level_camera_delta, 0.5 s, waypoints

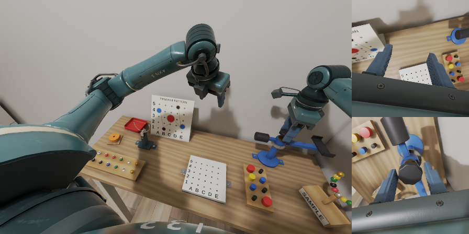R 394 354 343, 0 100 0, 42 0 91, 47. L 120 246 399, 32 87 37, 75 1 -67, 62. Base. Head 33 39. Camera 513, 0 63 78, 100 0 0

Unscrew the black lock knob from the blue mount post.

R500500500500539500484 L500500500 B500500500 E499500
